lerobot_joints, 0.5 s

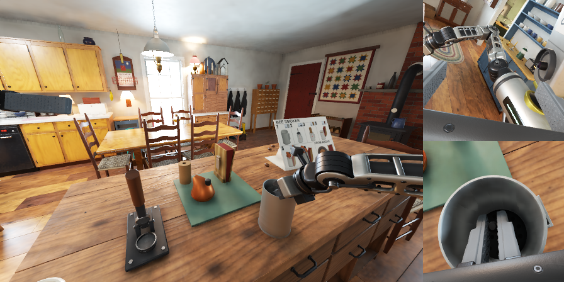R joints 48 108 -54 132 -115 49 52, 391 -421 124, 63 -11 -77, -17 -98 0, 11. L joints 71 24 -20 95 -42 86 -10, 335 63 442, -48 -87 -7, -84 44 32, 110. Torso joints 475. Base. Camera 123 -43 443, 84 -43 -32, -46 -89 0
{"right_j1.pos": 47.7, "right_j2.pos": 108.4, "right_j3.pos": -54.1, "right_j4.pos": 132.3, "right_j5.pos": -115.0, "right_j6.pos": 49.0, "right_j7.pos": 51.8, "right_grip.pos": 10, "left_j1.pos": 71.5, "left_j2.pos": 23.7, "left_j3.pos": -19.7, "left_j4.pos": 94.9, "left_j5.pos": -41.5, "left_j6.pos": 86.1, "left_j7.pos": -9.6, "left_grip.pos": 100, "t1.pos": 475.4, "forward.pos": 0.0, "left.pos": 0.0, "turn_left.pos": 0.0}

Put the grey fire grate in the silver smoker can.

{"right_j1.pos": 47.7, "right_j2.pos": 108.3, "right_j3.pos": -54.0, "right_j4.pos": 132.4, "right_j5.pos": -114.9, "right_j6.pos": 49.4, "right_j7.pos": 52.1, "right_grip.pos": 24, "left_j1.pos": 71.5, "left_j2.pos": 23.7, "left_j3.pos": -19.7, "left_j4.pos": 95.0, "left_j5.pos": -41.5, "left_j6.pos": 86.1, "left_j7.pos": -9.6, "left_grip.pos": 100, "t1.pos": 475.3, "forward.pos": 0.0, "left.pos": 0.0, "turn_left.pos": 0.0}
